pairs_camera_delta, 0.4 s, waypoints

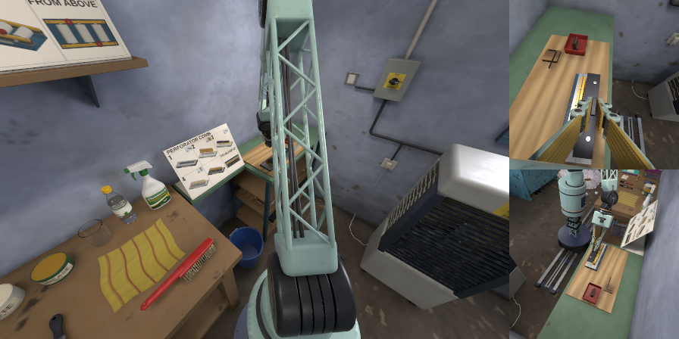R 172 -115 1128, 35 37 86, 75 43 -50, 11. Base. Camera 1600, 0 -76 -65

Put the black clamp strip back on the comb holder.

position x=-2 y=+16 z=+16 grip=-11 | base forward=+0 left=+0 turn_left=+0.0
